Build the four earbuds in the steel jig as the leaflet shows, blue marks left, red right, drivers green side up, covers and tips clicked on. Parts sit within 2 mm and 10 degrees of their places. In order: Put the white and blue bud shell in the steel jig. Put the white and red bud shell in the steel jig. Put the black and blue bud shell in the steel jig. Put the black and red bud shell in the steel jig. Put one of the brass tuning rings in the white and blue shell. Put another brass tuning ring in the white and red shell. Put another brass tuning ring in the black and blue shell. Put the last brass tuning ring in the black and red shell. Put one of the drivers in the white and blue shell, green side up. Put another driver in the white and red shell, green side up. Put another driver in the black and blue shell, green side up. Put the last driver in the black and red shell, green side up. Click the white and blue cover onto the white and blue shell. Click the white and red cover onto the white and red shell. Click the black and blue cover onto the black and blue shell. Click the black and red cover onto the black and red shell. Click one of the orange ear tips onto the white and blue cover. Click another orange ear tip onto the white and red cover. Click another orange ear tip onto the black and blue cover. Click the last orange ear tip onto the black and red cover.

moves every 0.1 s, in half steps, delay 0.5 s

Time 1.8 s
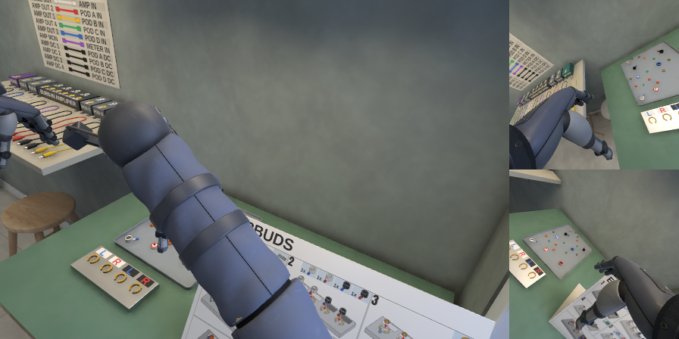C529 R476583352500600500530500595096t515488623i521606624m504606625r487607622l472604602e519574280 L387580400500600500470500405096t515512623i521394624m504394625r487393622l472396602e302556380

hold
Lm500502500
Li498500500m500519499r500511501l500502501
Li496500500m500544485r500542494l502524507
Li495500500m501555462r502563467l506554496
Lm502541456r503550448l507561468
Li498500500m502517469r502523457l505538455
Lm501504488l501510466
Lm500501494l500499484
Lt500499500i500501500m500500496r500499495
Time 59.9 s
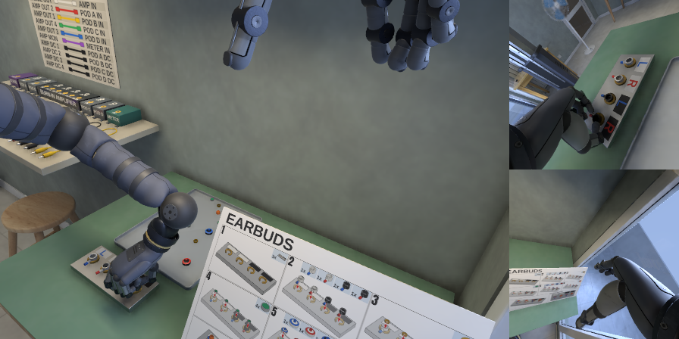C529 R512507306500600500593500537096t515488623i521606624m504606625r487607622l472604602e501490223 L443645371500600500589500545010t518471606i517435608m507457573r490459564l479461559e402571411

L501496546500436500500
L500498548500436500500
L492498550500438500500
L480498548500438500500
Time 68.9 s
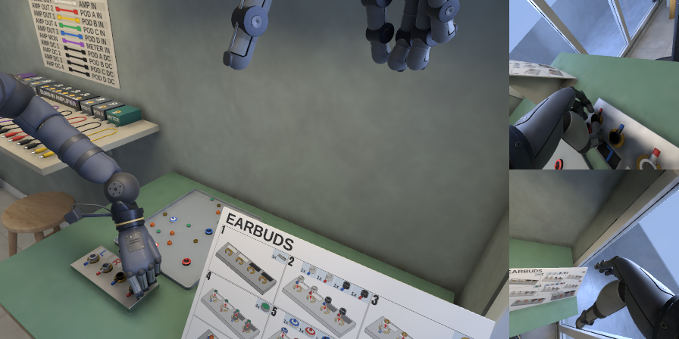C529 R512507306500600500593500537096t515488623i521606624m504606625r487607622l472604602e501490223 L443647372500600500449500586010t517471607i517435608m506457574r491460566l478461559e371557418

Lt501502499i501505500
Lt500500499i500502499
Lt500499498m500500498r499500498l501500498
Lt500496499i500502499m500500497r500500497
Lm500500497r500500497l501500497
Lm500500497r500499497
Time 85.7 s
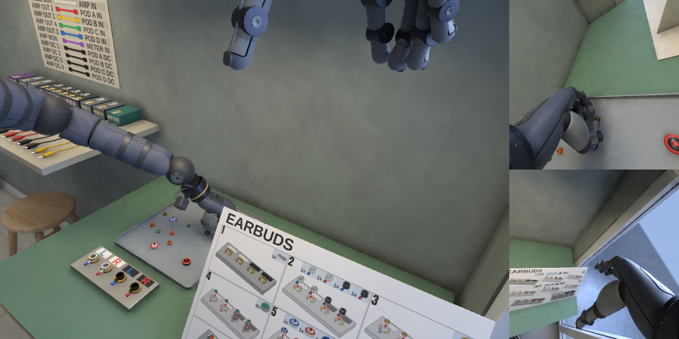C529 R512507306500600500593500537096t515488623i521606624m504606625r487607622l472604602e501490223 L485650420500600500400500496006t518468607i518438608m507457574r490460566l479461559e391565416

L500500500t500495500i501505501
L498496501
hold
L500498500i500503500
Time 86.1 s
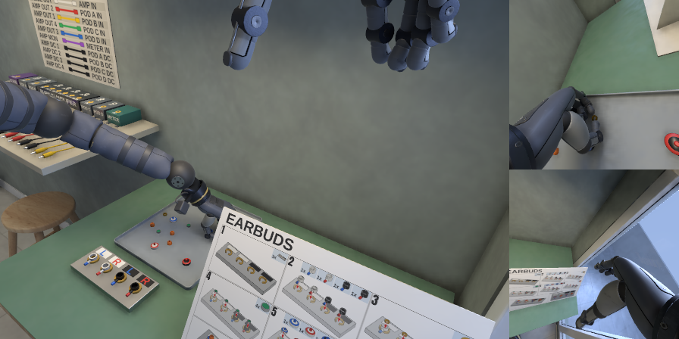C529 R512507306500600500593500537096t515488623i521606624m504606625r487607622l472604602e501490223 L485652420500600500400500496006t518468607i518438608m507457574r490460566l479461559e391566415

Lt500501499i500503498m500500499
Lm500500497r500500498l500500498
Lt500498498i500503498r500500497
Lm500500497l500500497
Lm500500497r500500497
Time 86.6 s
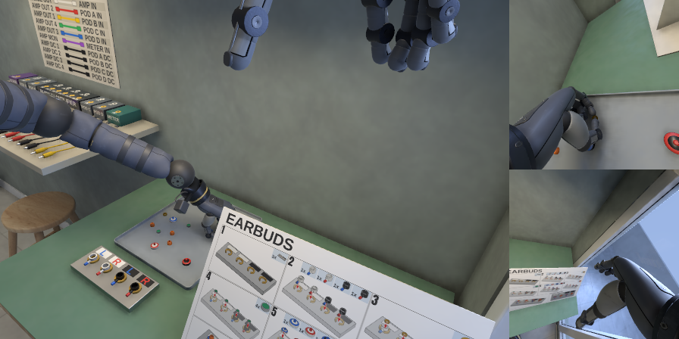C529 R512507306500600500593500537096t515488623i521606624m504606625r487607622l472604602e501490223 L485652420500600500400500496000t518465607i519442609m507457574r490460566l479461559e391566415

Lr499499498l500499498
L500498500
L500486500r500499499
L497470499500498500500
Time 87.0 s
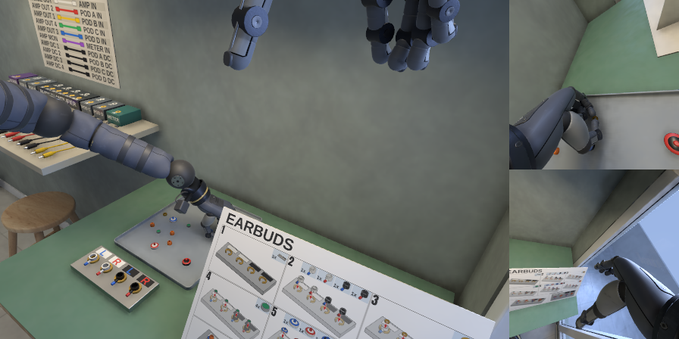C529 R512507306500600500593500537096t515488623i521606624m504606625r487607622l472604602e501490223 L485652420500600500400500496001t517466606i519444608m507457571r491460564l479461558e391566415

L483458492500488500500
L466454482500476500500
L441464467500462500500e429494499
L422478458500450500500e421504489
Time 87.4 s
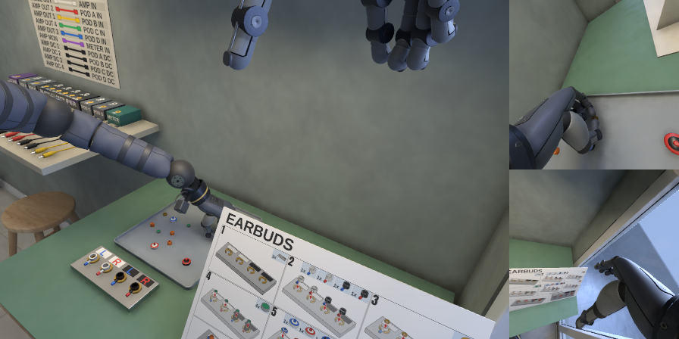C529 R512507306500600500593500537096t515488623i521606624m504606625r487607622l472604602e501490223 L485651420500600500400500496000t517466606i519444608m507457569r490459561l479460555e391566415

L415490457500442500500
L419494457500440500500
L422498458500440500500
L425500459500440500500
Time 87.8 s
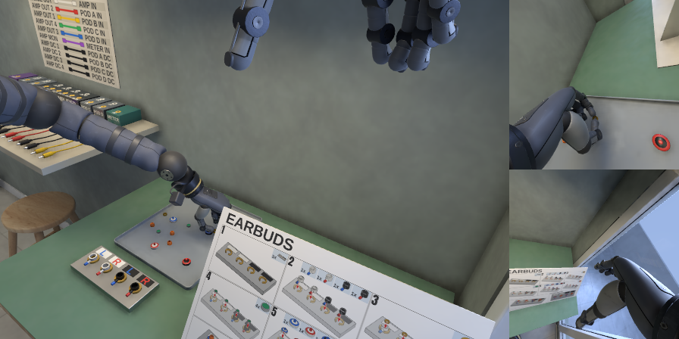C529 R513507306500600500593500538096t515488623i521606624m504606625r487607622l472604602e501490223 L478642416500600500402500480000t517466606i519444608m507457569r490459561l479460555e381562417

L426500461499440503500
L425500459499438503500
L422500458499438503500e481530478
L419502457499440503500e482530475
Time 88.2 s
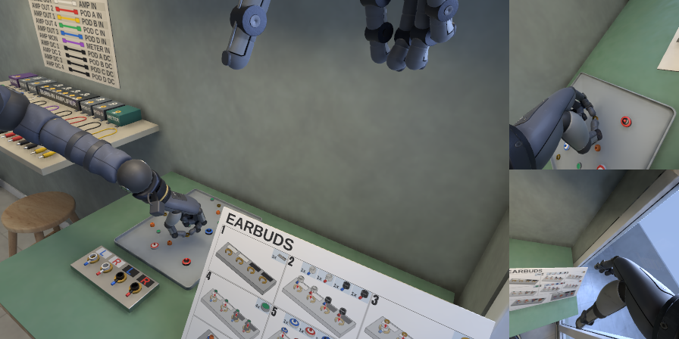C529 R512507306500600500593500537096t515488623i521606624m504606625r487607622l472604602e501490223 L463640408501600500416501445000t517466606i519444608m507457569r490459561l479460555e370563415

L414502455499442503500
L413502453499444503500
L421504456501454502500
L435506463500466504500
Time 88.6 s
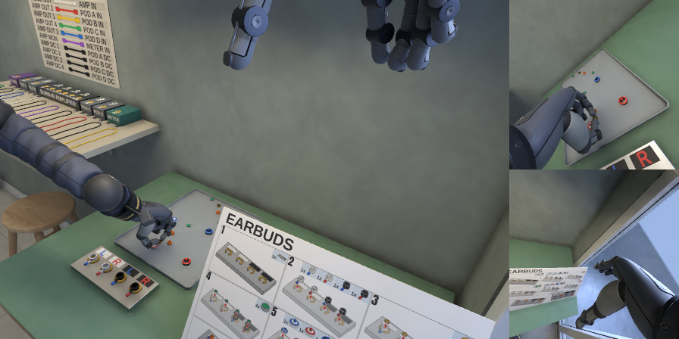C529 R512507306500600500593500537096t515488623i521606624m504606625r487607622l472604602e501490223 L445639398501600500453500412000t517466606i519444608m507457569r490459561l479460555e362569409

L456512476500476504500
L475516487499486503500
L489514494
L497508497500498500500
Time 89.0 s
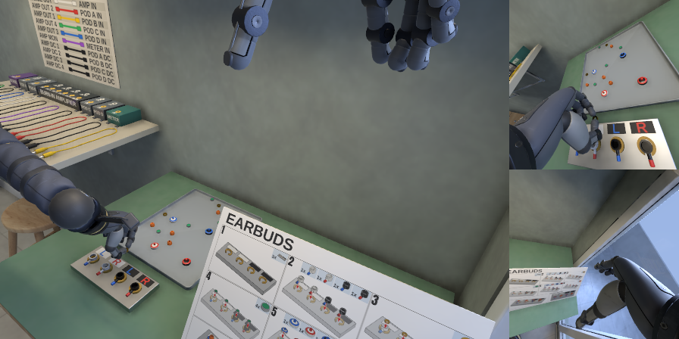C529 R512507306500600500593500537096t515488623i521606624m504606625r487607622l472604602e501490223 L428639389502600500491501400000t517466606i519444608m507457569r490459561l479460555e356574403

L499504498500498500500
hold
hold
hold
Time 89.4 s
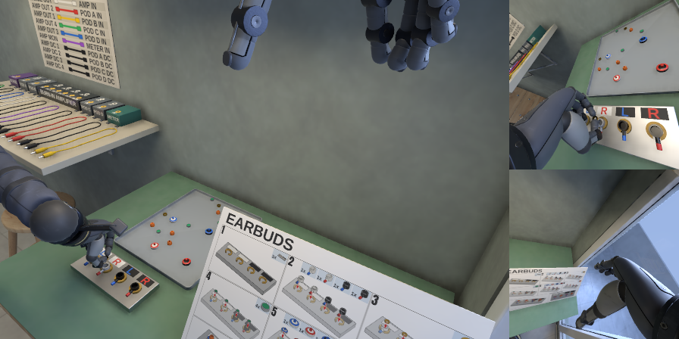C529 R512507306500600500593500537096t515488623i521606624m504606625r487607622l472604602e501490223 L421641386500600500503500400000t517466606i519444608m507457569r490459561l479460555e353577400

hold
L499508498
L498514496
L499514498e504502500
L500510500
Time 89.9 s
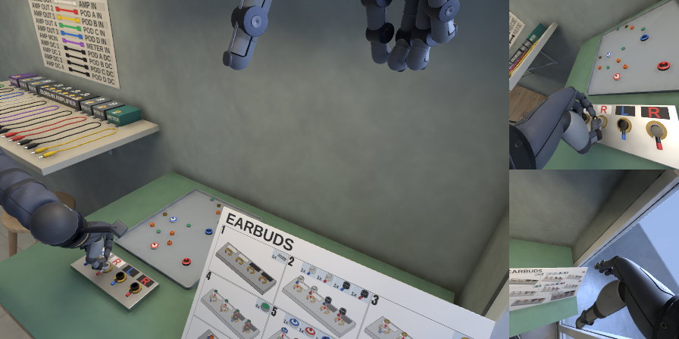C529 R512507306500600500593500537096t515488623i521606624m504606625r487607622l472604602e501490223 L421642386500600500504500400000t517466606i519444608m507457569r490459561l479460555e353577399

L500506500
L500504500
L498504501
hold
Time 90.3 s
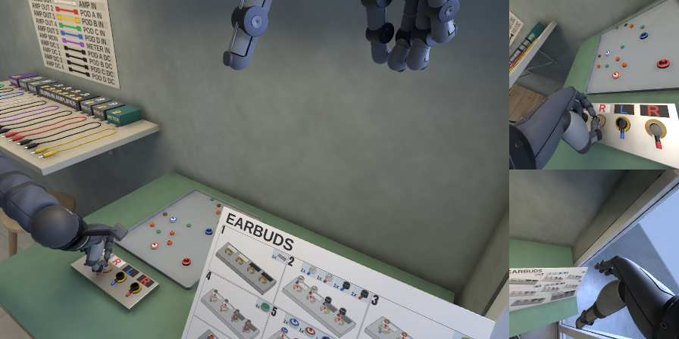C529 R512507306500600500593500537096t515488623i521606624m504606625r487607622l472604602e501490223 L421644385500600500504500400000t517466606i519444608m507457569r490459561l479460555e353578398

L500504500
hold
hold
L500502500
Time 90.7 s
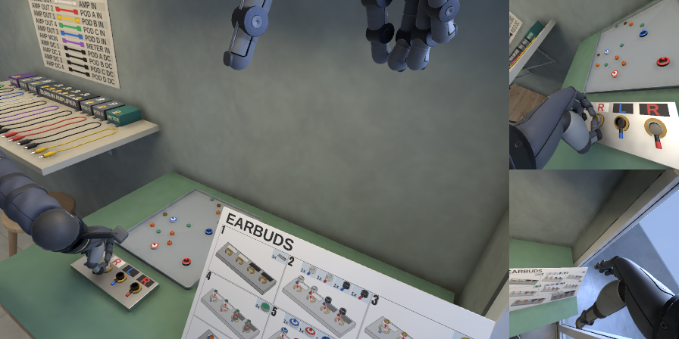C529 R512507306500600500593500537096t515488623i521606624m504606625r487607622l472604602e501490223 L421645385500600500504500400000t517466606i519444608m507457569r490459561l479460555e354578399

hold
hold
L499496498
L499494498
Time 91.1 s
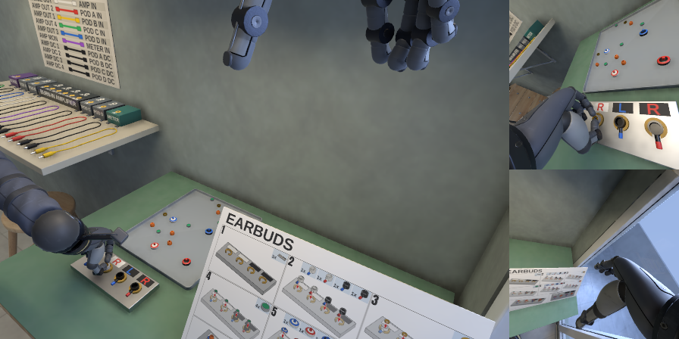C529 R512507306500600500593500537096t515488623i521606624m504606625r487607622l472604602e501490223 L421646385500600500504500400000t517466606i519444608m507457569r490459561l479460555e354578398

L498496501
L497498503
L497500503
L498502501
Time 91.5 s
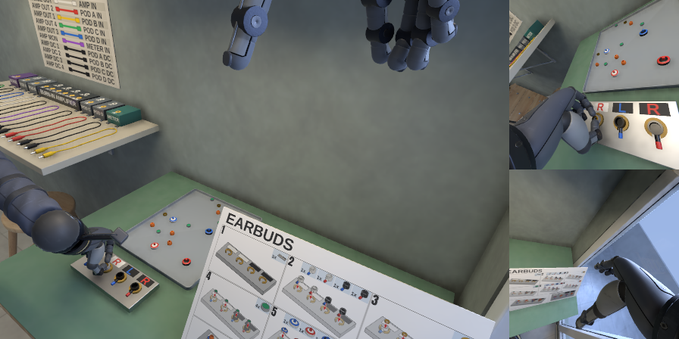C529 R512507306500600500593500537096t515488623i521606624m504606625r487607622l472604602e501490223 L421646385500600500504500400000t517466606i519444608m507457569r490459561l479460555e354578398

L500504500
hold
L500504500
hold
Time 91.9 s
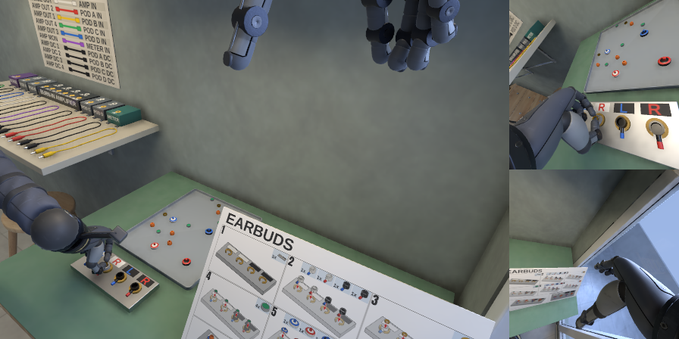C529 R512507306500600500593500537096t515488623i521606624m504606625r487607622l472604602e501490223 L420645386500600500504500400000t517466606i519444608m507457569r490459561l479460555e353578399

hold
hold
hold
hold
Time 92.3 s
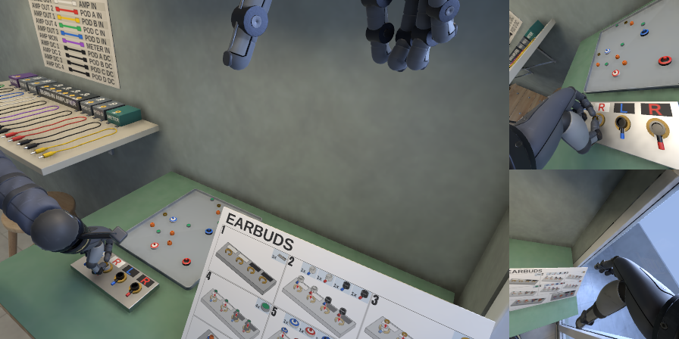C529 R512507306500600500593500537096t515488623i521606624m504606625r487607622l472604602e501490223 L420646386500600500504500400000t517466606i519444607m507457569r490459561l479460555e353578399

hold
hold
hold
L499498498
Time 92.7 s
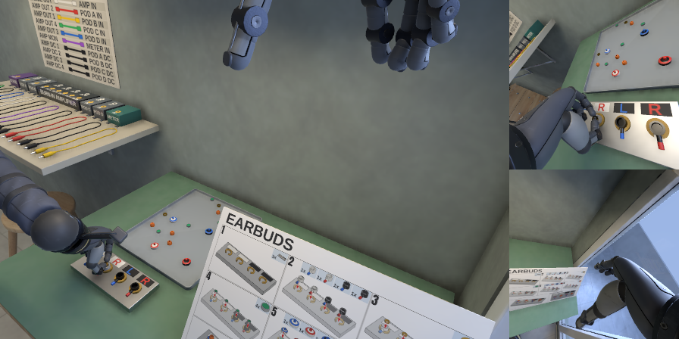C529 R512507306500600500593500537096t515488623i521606624m504606625r487607622l472604602e501490223 L420646386500600500504500400000t517466606i519444607m507457569r490459561l479460555e353578399

L499496498
L502496499
hold
L502500499
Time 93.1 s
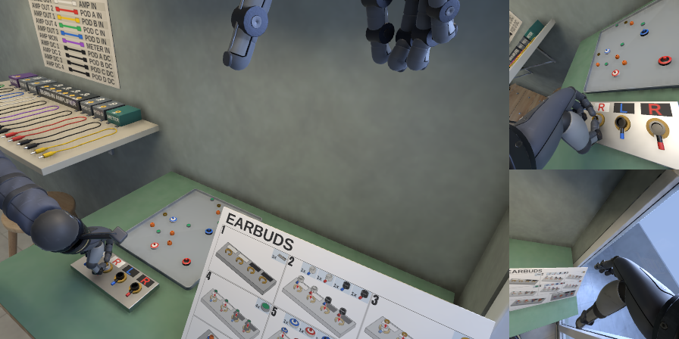C529 R512507306500600500593500537096t515488623i521606624m504606625r487607622l472604602e501490223 L420646386500600500504500400000t517466606i519444607m507457569r490459561l479460555e353578399

L502502499
L500504500
hold
L500502500
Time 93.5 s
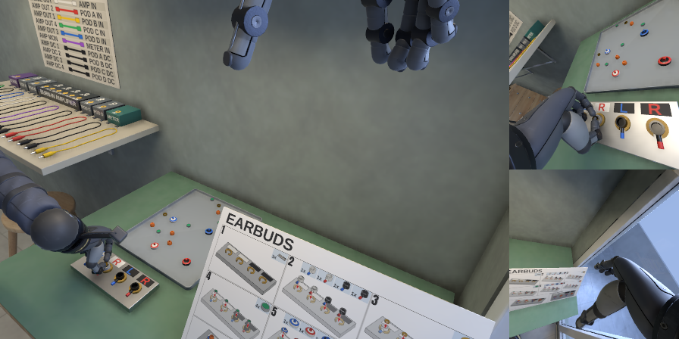C529 R512507306500600500593500537096t515488623i521606624m504606625r487607622l472604602e501490223 L420645386500600500504500400000t517466606i519444608m507457569r490459561l479460555e353578399

L500502500
hold
hold
hold
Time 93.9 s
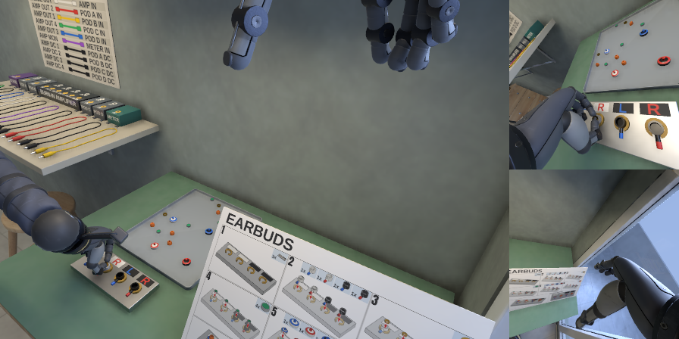C529 R512507306500600500593500537096t515488623i521606624m504606625r487607622l472604602e501490223 L421646386500600500504500400000t517466606i519444608m507457569r490459561l479460555e353578398

Lt500499499i500501500
L500498500t500499500i500501500
Lt500502500i500498500
Lt500503500i500497500
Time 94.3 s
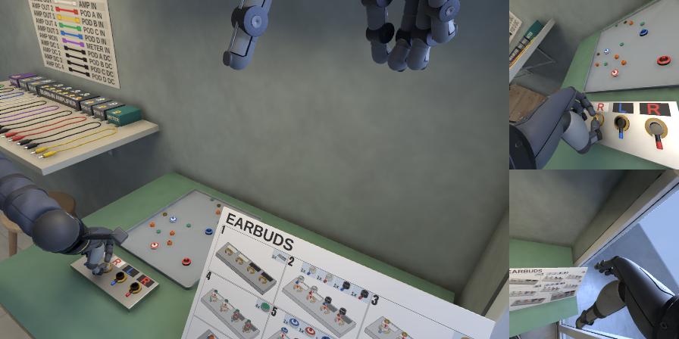C529 R512507306500600500593500537096t515488623i521606624m504606625r487607622l472604602e501490223 L421646386500600500504500400000t517466606i519444608m507457569r490459561l479460555e353578398

Lt500504500i499495500m500500501r500500501
Lt500501500i499496500m500500502r500500502l500500502
Lm500500504r500501503l500501503
Lm500500502r500501503
Lm500500502l500501502
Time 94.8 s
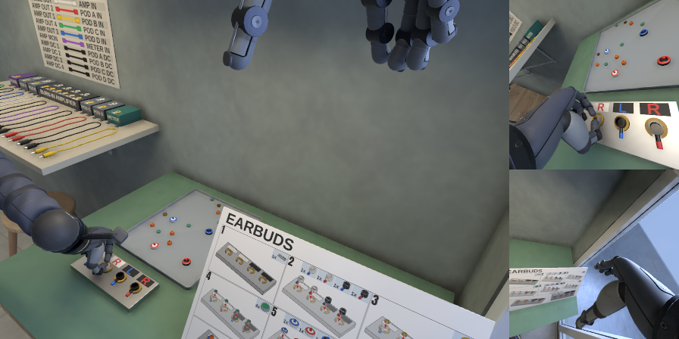C529 R512507306500600500593500537096t515488623i521606624m504606625r487607622l472604602e501490223 L421646386500600500504500400002t517467606i519443608m507457569r490459561l479460555e353578398

L500496500m500500502r500500502
L501492497
L504494489
L507496482l501500501
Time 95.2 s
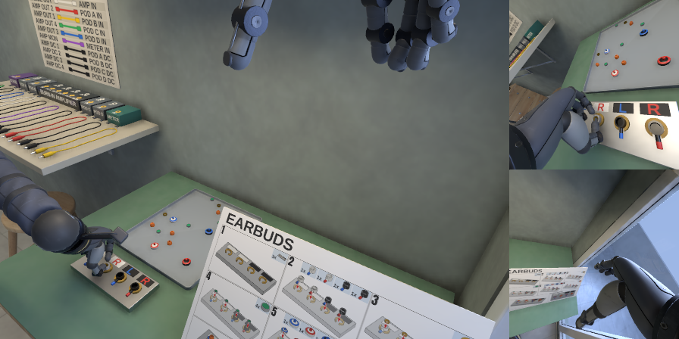C529 R512507306500600500593500537096t515488623i521606624m504606625r487607622l472604602e501490223 L421646386500600500504500400006t517469606i518439608m507457571r490459563l478460557e353578398

L504500480
L502502484
L500502491
L498504496
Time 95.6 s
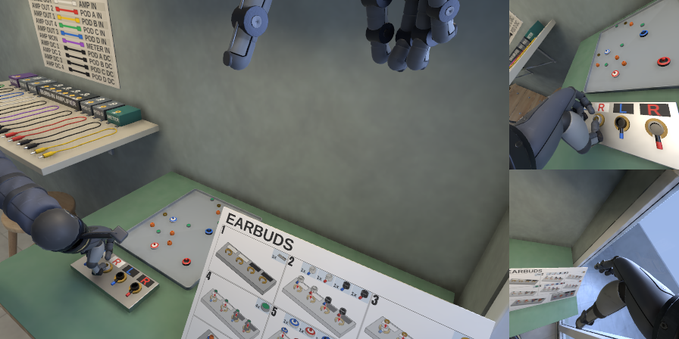C529 R512507306500600500593500537096t515488623i521606624m504606625r487607622l472604602e501490223 L421645385500600500504500400006t517468606i518438608m507457574r491460566l478461559e354579398

hold
L497504499
L498504501
L496504502
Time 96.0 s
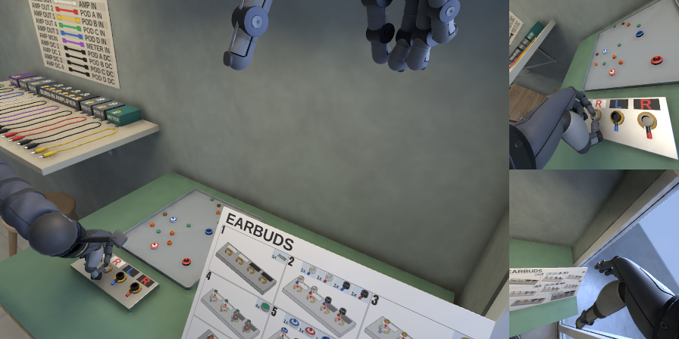C529 R512507306500600500593500537096t515488623i521606624m504606625r487607622l472604602e501490223 L422645382500600500504500400006t517468606i518438608m507457574r491460566l479461560e354581396

L496502502
L497502499
L497502499
L498502501
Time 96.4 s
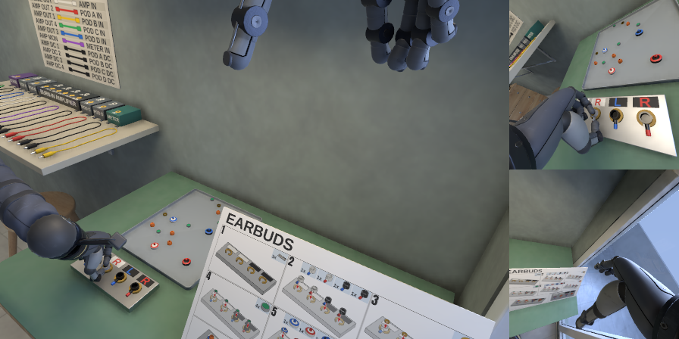C529 R512507306500600500593500537096t515488623i521606624m504606625r487607622l472604602e501490223 L421646381500600500504500400006t517468606i518438608m507457574r491460566l479461560e354581396

L498502501
hold
L500496500i500499500
L500492500
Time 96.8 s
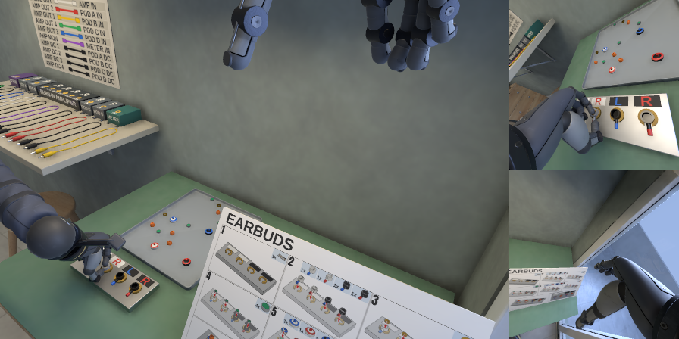C529 R512507306500600500593500537096t515488623i521606624m504606625r487607622l472604602e501490223 L421646381500600500504500400006t517468606i518438608m507457574r491460566l479461560e354581396

L501486506
L499484513
L499488518
L501494517
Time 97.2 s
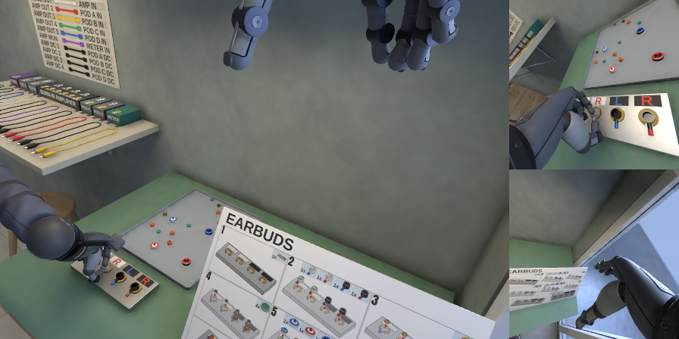C529 R512507306500600500593500537096t515488623i521606624m504606625r487607622l472604602e501490223 L421646382500600500504500400006t517468606i518438607m507457574r491460566l479461560e354581396

L500498511
hold
hold
hold
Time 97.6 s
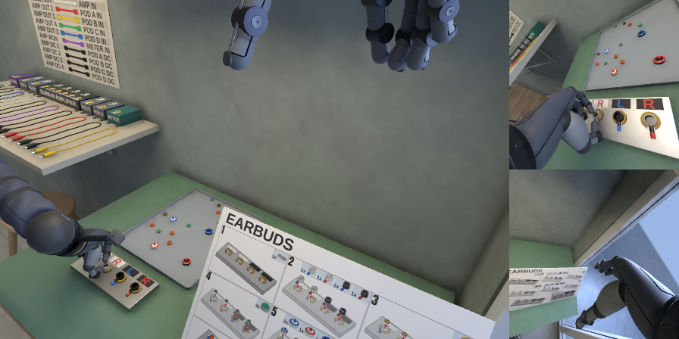C529 R512507306500600500593500537096t515488623i521606624m504606625r487607622l472604602e501490223 L420644383500600500504500400006t517468606i518438607m507457574r491460566l479461560e353578398

L502486504e505492511
L505476511500502500500
L512478532500506500500
L521488556500510500500
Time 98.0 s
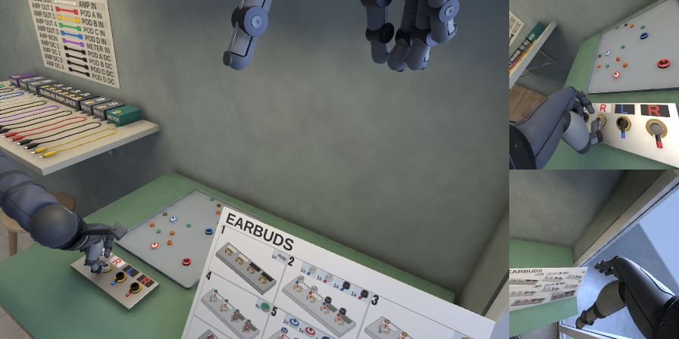C529 R512507306500600500593500537096t515488623i521606624m504606625r487607622l472604602e501490223 L421643385500600500504500400006t517468606i518437607m507457574r491460566l479461560e353578399

L526496578500516500500
L530502592500522500500
L532504595500526500500
L534506595500530500500
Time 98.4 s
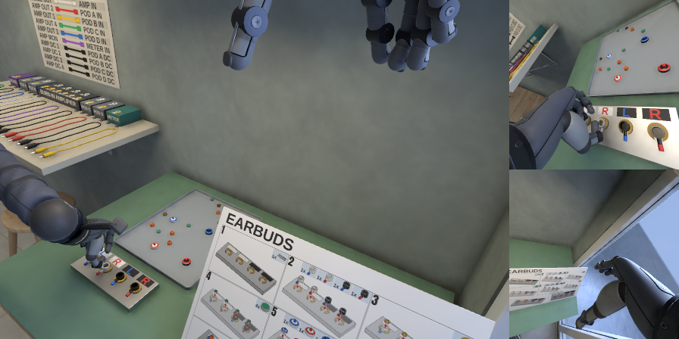C529 R512507306500600500593500537096t515488623i521606624m504606625r487607622l472604602e501490223 L422640388500600500502500400006t517468606i518437607m507457574r491460566l479461560e354574402

L534506595500530500500
L533506597500530500500
L533506597499528498500
L531506594499526498500
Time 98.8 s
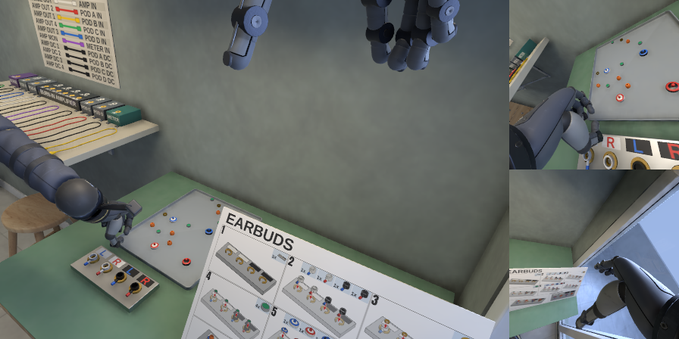C529 R512507306500600500593500537096t515488623i521606624m504606625r487607622l472604602e501490223 L428640407500600500487500401006t517468606i518437607m507457574r491460566l479461560e355562410

L528508582502520499500
L522510565502514499500
L514514542502510499500
L508516523500506500500
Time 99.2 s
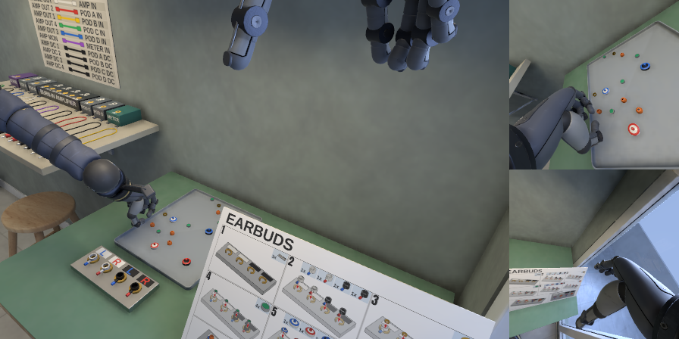C529 R512507306500600500593500537096t515488623i521606624m504606625r487607622l472604602e501490223 L434641425499600500467499405006t517468606i518437607m507457574r491460566l479461560e356555414

L504512509
L501508502
hold
hold
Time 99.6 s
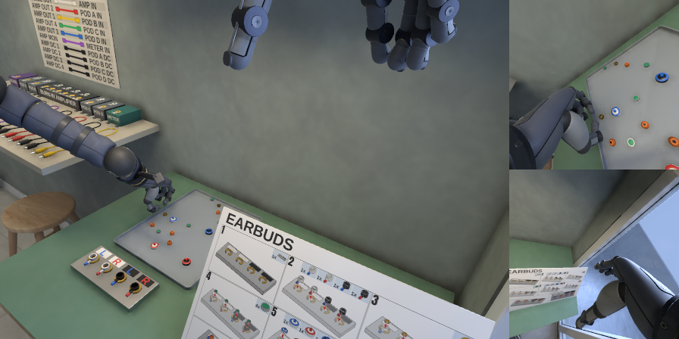C529 R512507306500600500593500537096t515488623i521606624m504606625r487607622l472604602e501490223 L440644442500600500454500411006t517468606i518437607m507457574r491460566l479461560e359554416

hold
hold
hold
L500508500
